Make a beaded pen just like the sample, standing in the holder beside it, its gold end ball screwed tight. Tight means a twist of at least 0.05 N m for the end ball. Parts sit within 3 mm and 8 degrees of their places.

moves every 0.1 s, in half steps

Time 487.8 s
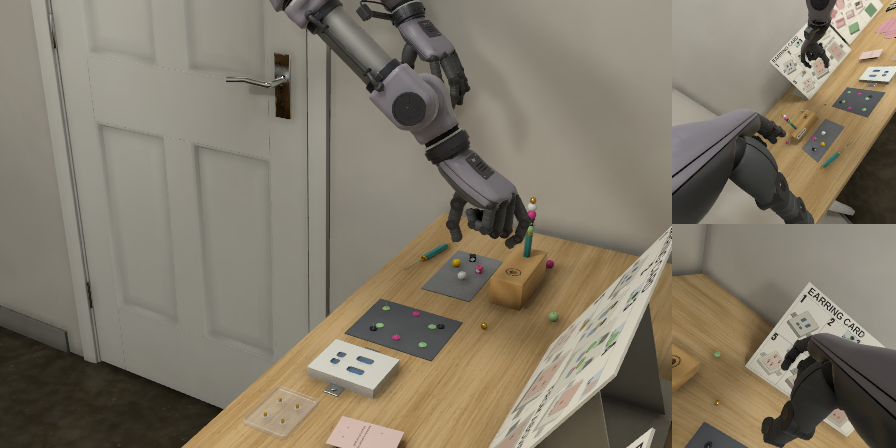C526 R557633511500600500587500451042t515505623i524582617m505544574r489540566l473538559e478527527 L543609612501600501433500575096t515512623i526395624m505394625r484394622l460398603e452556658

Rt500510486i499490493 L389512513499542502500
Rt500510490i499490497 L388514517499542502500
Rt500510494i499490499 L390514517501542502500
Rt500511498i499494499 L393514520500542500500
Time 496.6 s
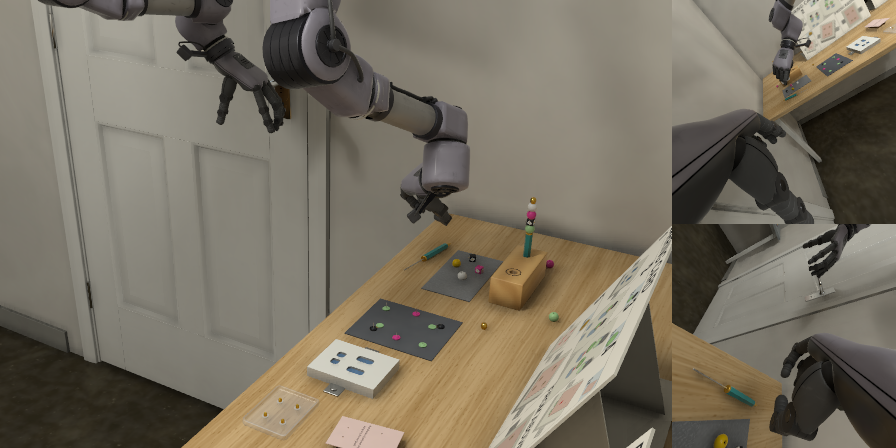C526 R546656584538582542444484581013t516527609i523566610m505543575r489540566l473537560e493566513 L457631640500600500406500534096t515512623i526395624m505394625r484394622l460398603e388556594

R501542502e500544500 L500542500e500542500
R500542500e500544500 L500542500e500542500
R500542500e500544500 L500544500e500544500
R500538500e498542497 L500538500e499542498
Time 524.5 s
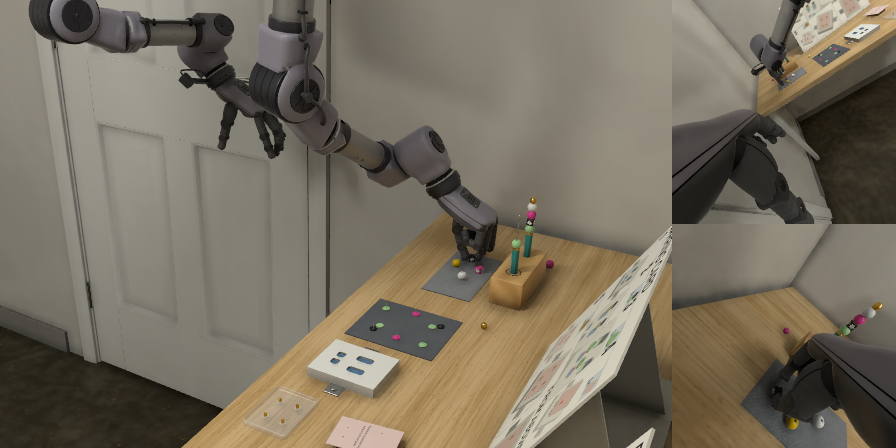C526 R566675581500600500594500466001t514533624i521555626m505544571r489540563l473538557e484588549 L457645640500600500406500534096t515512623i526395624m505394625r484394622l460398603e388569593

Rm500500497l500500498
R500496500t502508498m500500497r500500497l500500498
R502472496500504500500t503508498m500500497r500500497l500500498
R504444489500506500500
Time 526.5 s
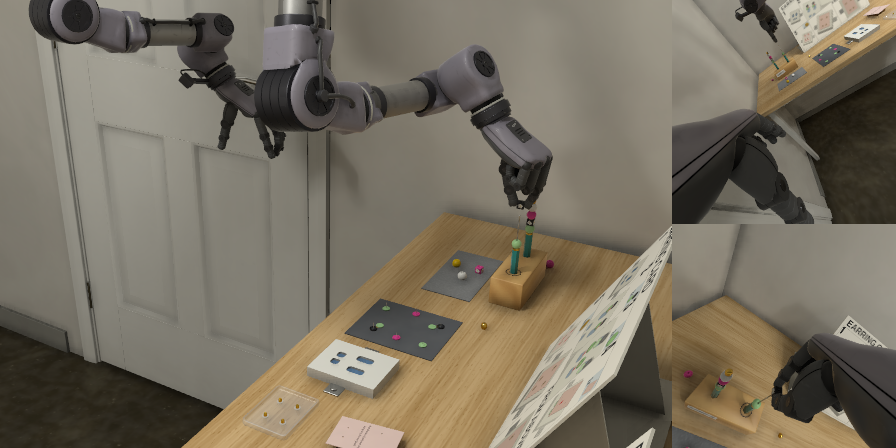C526 R578633548500600499582500442001t515533624i521555626m505545564r488543557l472539552e489582516 L457645640500600500406500534096t515512623i526395624m505394625r484394622l460398603e388569593

hold
hold
R500508503499502498500
R500514503499504498500
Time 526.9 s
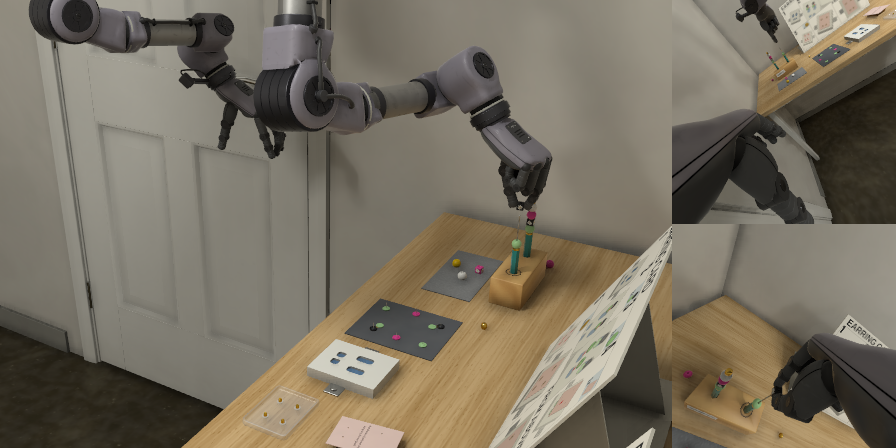C526 R578634548500600500582500442001t515533624i521555626m505545564r488543557l472539552e489582516 L457645640500600500406500534096t515512623i526395624m505394625r484394622l460398603e388569593

R500516503499504498500
R502512499
R502512499
R500510500
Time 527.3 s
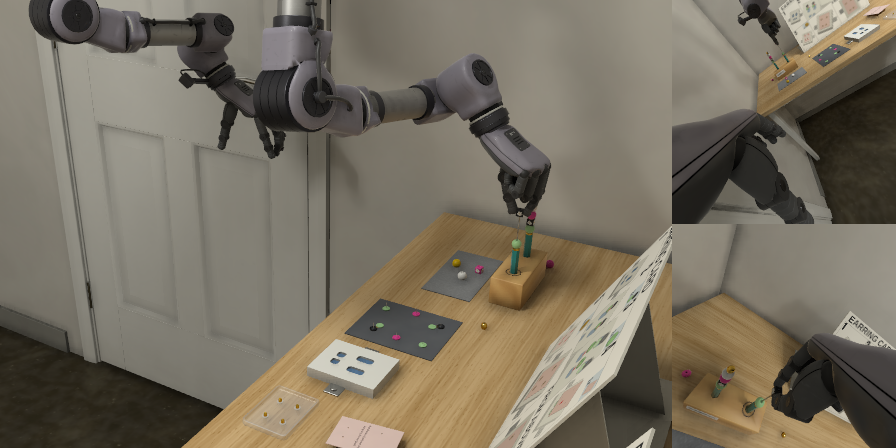C526 R578637548501600499581499441001t515533624i521555626m505545564r488543557l472539552e489583518 L457645640500600500406500534096t515512623i526395624m505394625r484394622l460398603e388569593

hold
hold
hold
R500510500
R500522500
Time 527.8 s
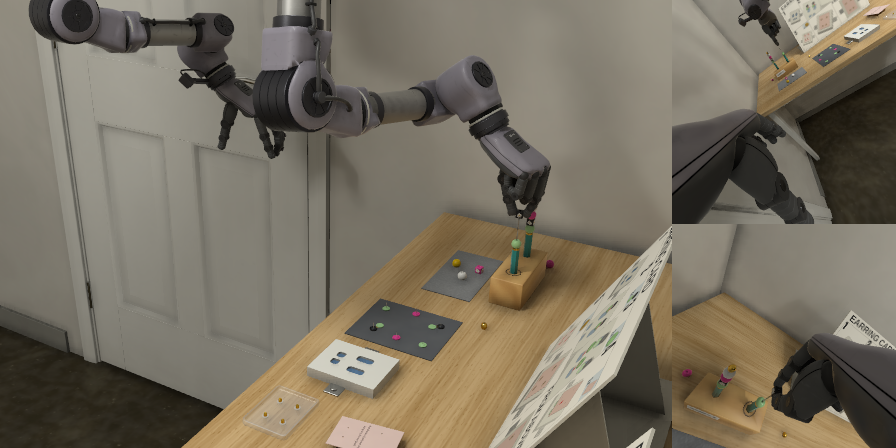C526 R578638548501600499581499441001t515533624i521555626m505545564r488543557l472539552e488583519 L457645640500600500406500534096t515512623i526395624m505394625r484394622l460398603e388569593

R500532500
R500536500503500500500
R500536497
R500532497t502506499i499493498
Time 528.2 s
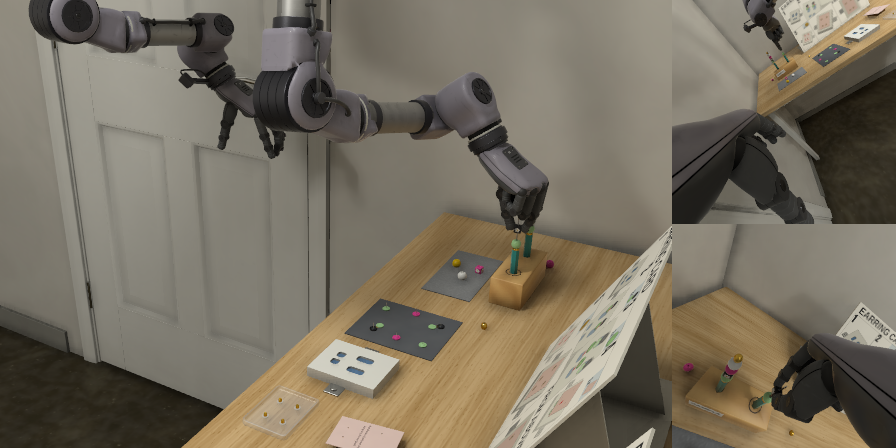C526 R578645548500600500581500441001t515533624i521555626m505545564r488543557l472539552e488583520 L457645640500600500406500534096t515512623i526395624m505394625r484394622l460398603e388569593

Rt501502499i500498499
Rt500499500i500501500
hold
R500498500t500499500i500501500
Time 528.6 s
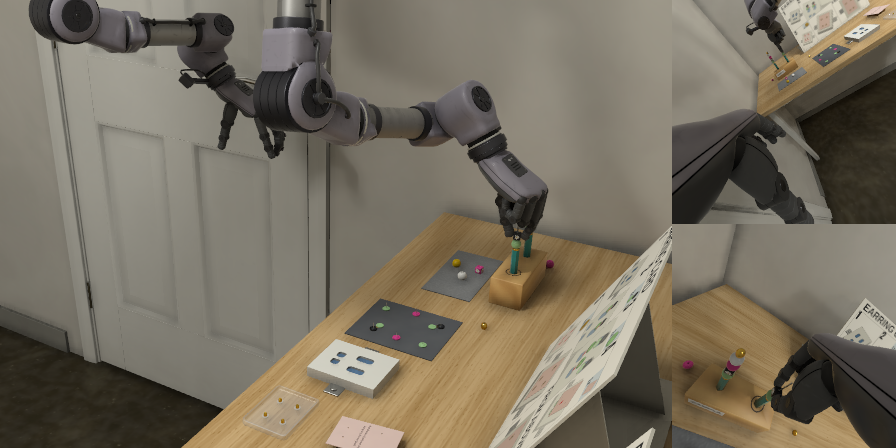C526 R578647548501600500580500441003t515532624i521556626m505545564r488543557l472539552e488583521 L457645640500600500406500534096t515512623i526395624m505394625r484394622l460398603e388569593

Rt500499500i500501500
Rt500497500i500503500
Rt500494500i501508500m500499503r500499503l500499502
Ri501509499m500499506r500499505l500499504
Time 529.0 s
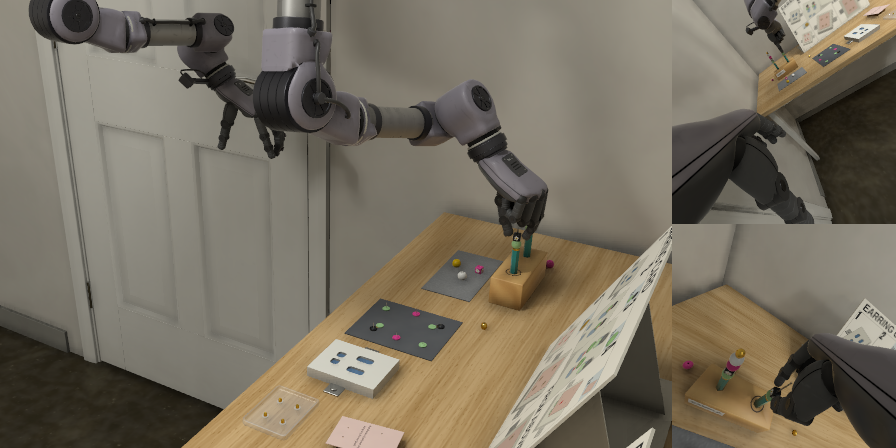C526 R578647548501600500580500441008t514529624i522560626m505545565r488542557l473539552e488583521 L457645640500600500406500534096t515512623i526395624m505394625r484394622l460398603e388569593

Ri501506499m500499507r500498506l500499505
R500498500t501500500m500500506r500499505l500499505
R500480500t501502500m500500504r500499504
R500452500
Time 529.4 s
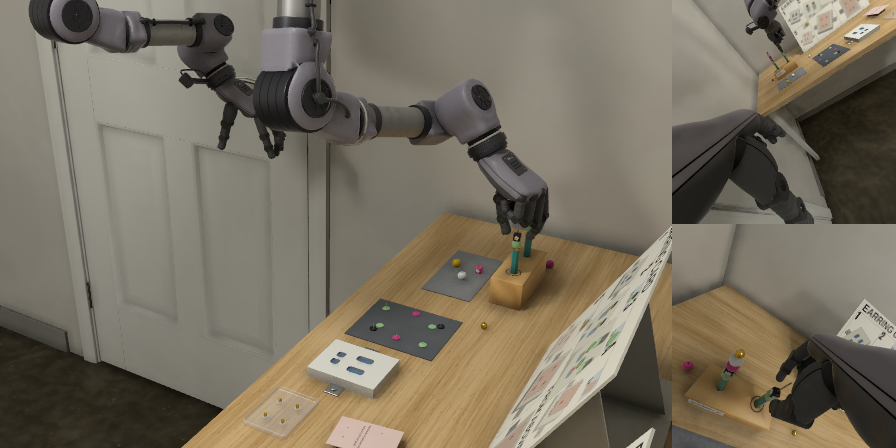C526 R578647548501600500580500441013t515526624i522565625m505544572r489541564l473538558e488583520 L457645640500600500406500534096t515512623i526395624m505394625r484394622l460398603e388569593

R500434500t500501500m500500502l500500501
R500430500m500500501r500500501
R505446506498498501500
R515468516496494501500
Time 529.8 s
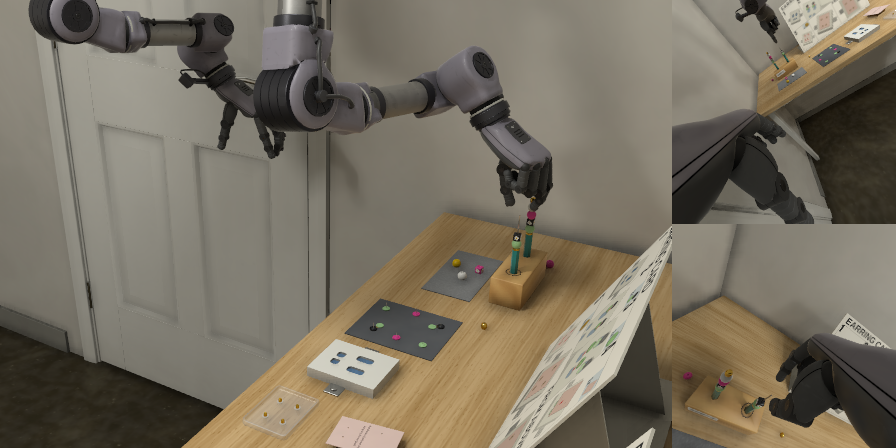C526 R578633548501600500581499441012t515527624i522565625m505544574r489540566l473538559e489582517 L457645640500600500406500534096t515512623i526395624m505394625r484394622l460398603e388569593

R534486542494490502500
R553496568491486502500
R569498586490484503500
R572500591490482503500
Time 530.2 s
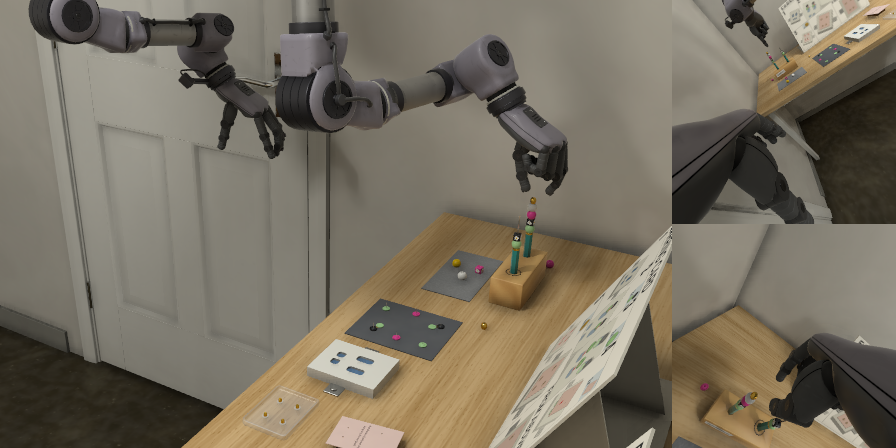C526 R588631560499600494586498449012t515527624i522565625m505544574r489540566l473538559e497587532 L457645640500600500406500534096t515512623i526395624m505394625r484394622l460398603e388569593

R566518586488480501500
R560542578487478502500
R542572556487478502500
R524596532488480501500
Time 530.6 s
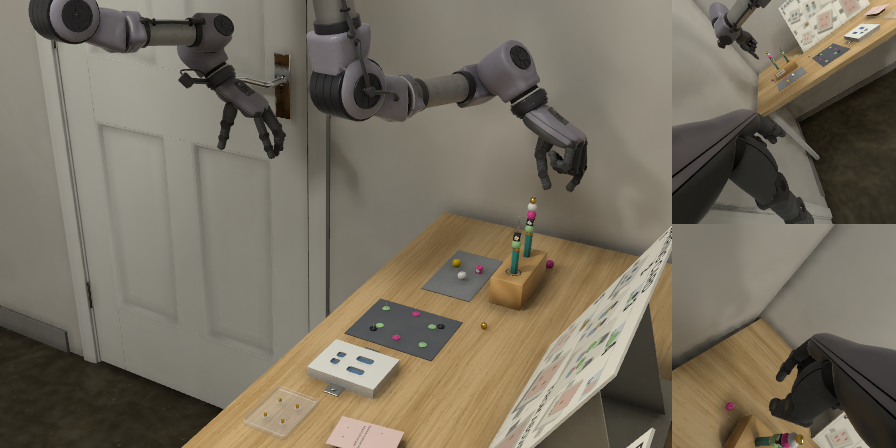C526 R600639575498599485593496462012t515527624i522566625m505544574r489540566l473538559e508587550 L457645640500600500406500534096t515512623i526395624m505394625r484394622l460398603e388569593

R504612509488482501500
R498616501490482500500
R497600500493484500500
R496576498496488501500
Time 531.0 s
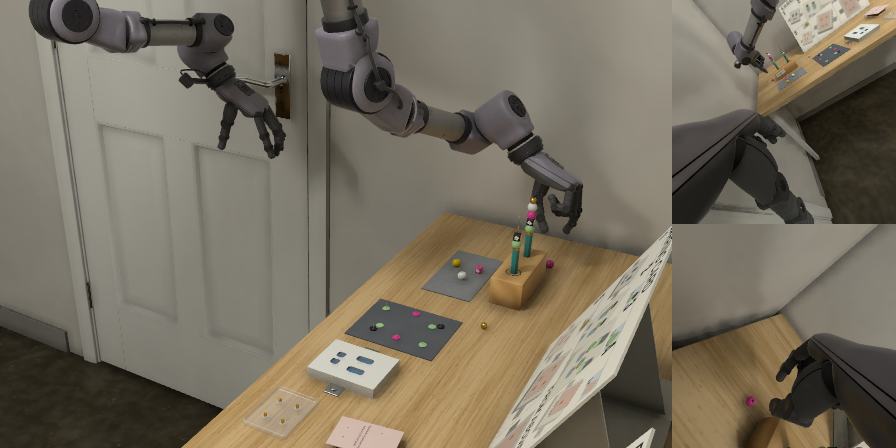C526 R601660577499597477597495474012t515527624i522566625m505544574r489540566l473538559e511586555 L457645640500600500406500534096t515512623i526395624m505394625r484394622l460398603e388569593

R496546498497494500500
hold
hold
hold
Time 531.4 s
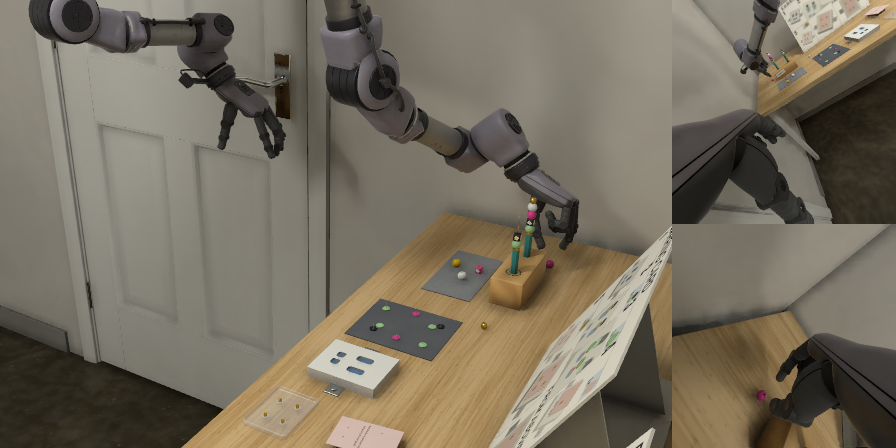C526 R601666577500597476597494477012t515527624i522566625m505544574r489540566l473538559e513586557 L457645640500600500406500534096t515512623i526395624m505394625r484394622l460398603e388569593

hold
R502518499
R502532499
R501536502
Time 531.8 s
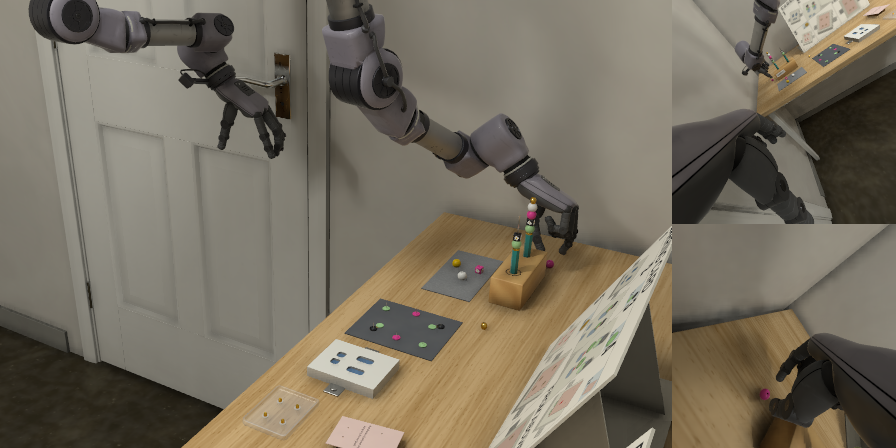C526 R601669576500597476597494477012t515527624i522566625m505544574r489540566l473538559e514585558 L457645640500600500406500534096t515512623i526395624m505394625r484394622l460398603e388569593

R500530500
R500526500
R500520500
R500512500
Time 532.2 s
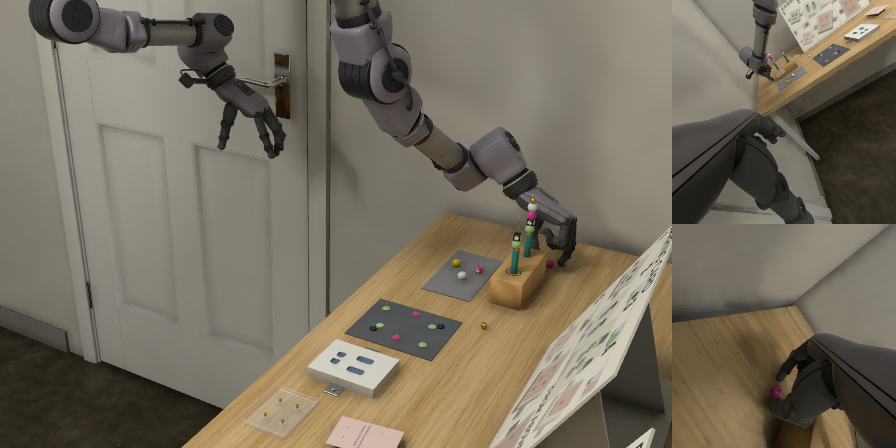C526 R601675576500597476597494477012t515527624i522566625m505544574r489540566l473538559e518584561 L457645640500600500406500534096t515512623i526395624m505394625r484394622l460398603e388569593

hold
hold
Rt501502500
Rt501505500i500496500
hold
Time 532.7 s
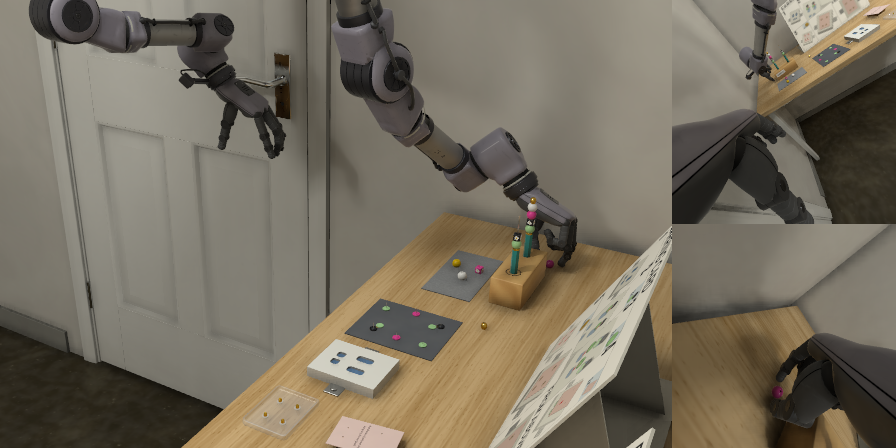C526 R601675577500597476597494477012t514527624i522565625m505544574r489540566l473538559e518584561 L457645640500600500406500534096t515512623i526395624m505394625r484394622l460398603e388569593

Rt501506500
Rt502506500i500496500
Rt502506499i500496500
Rt502507499i500496500
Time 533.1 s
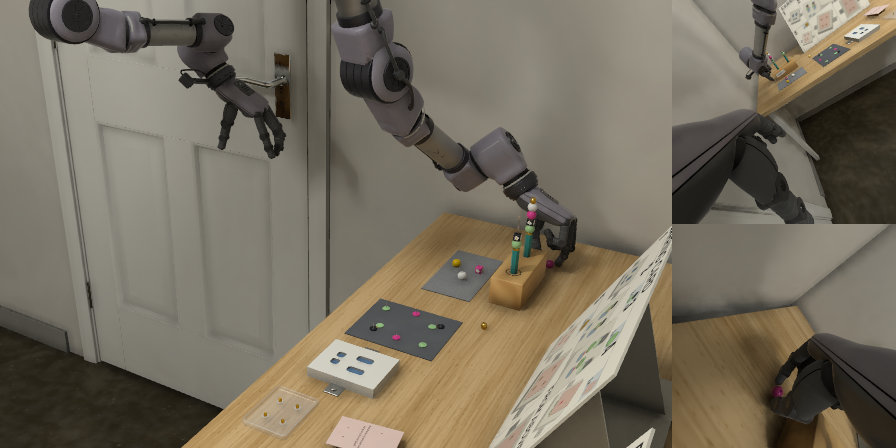C526 R601675577500597476597494477007t514530625i522560625m505544574r489540566l473538559e518584561 L457645640500600500406500534096t515512623i526395624m505394625r484394622l460398603e388569593

Rt501507499i499496500
Rt501503500
Rt502504499i500496499m500500499
Rt502507497i500494497m500500497r500500497l500500498
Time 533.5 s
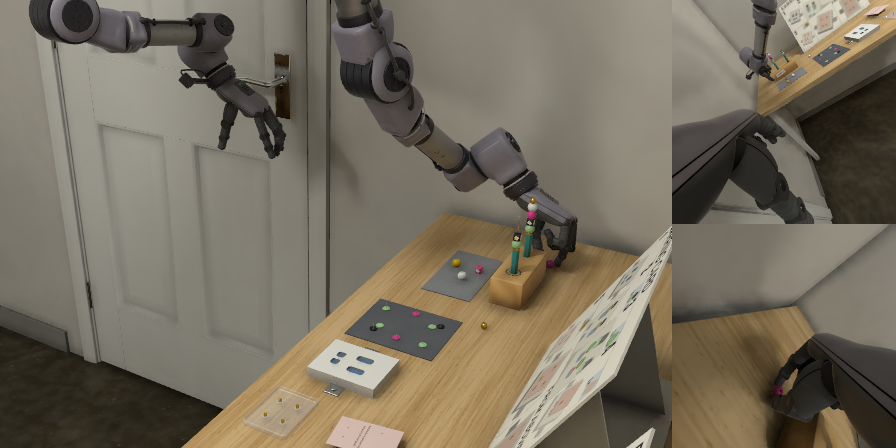C526 R601675577500597476597494477003t514532625i521557626m505544574r489540566l473538559e518584561 L457645640500600500406500534096t515512623i526395624m505394625r484394622l460398603e388569593

hold
Rt501509498i499492498m500500497r500500497l500500497
Rm500500497r500500497
hold
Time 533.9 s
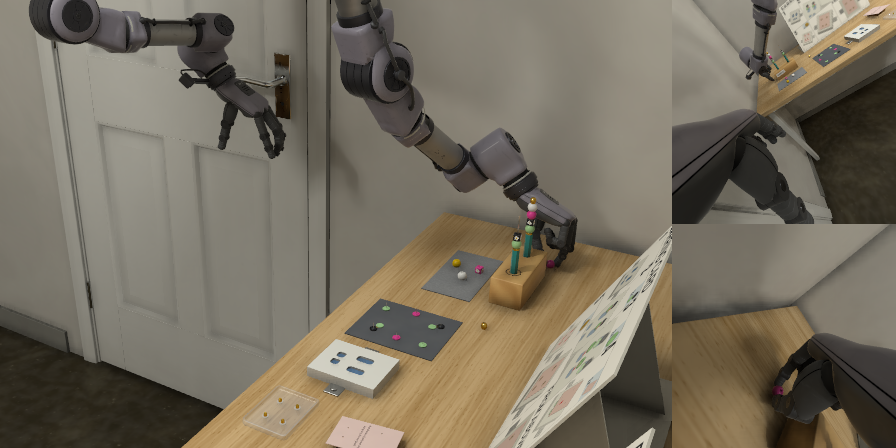C526 R601675577500597476597494477002t513533624i521557626m505544570r489540562l473538556e518584561 L457645640500600500406500534096t515512623i526395624m505394625r484394622l460398603e388569593

R497498500t502509498m500500497r500500497l500500498
R497478500
R499450498t503508498i500494497m500500497r500501498l500500498
R500422500t503505499i500495498l500501499
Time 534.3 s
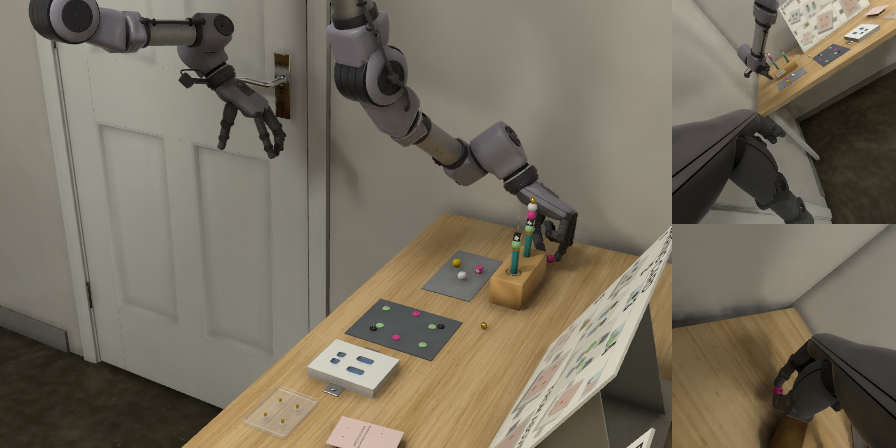C526 R601670577500597476597494477002t513533624i521557626m505544567r489541559l473538554e515585558 L457645640500600500406500534096t515512623i526395624m505394625r484394622l460398603e388569593

R500406500t502506499m500500499r500501500
R500398500i499494498m500500501
R499394498t501507498i499493497m500500501
R495396494t501508498i499492497m500501500r500500499l500501499
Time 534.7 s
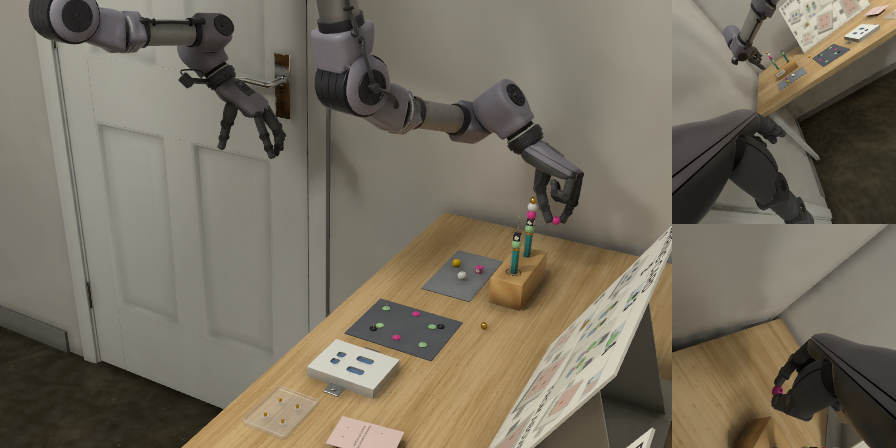C526 R601650577501597476597494477002t514533625i521557626m505544567r488542559l473539554e508587553 L457645640500600500406500534096t515512623i526395624m505394625r484394622l460398603e388569593

R489400486m500501499
R471420461m500501498r500501499
R453446440r500501499l500500499
R439472424
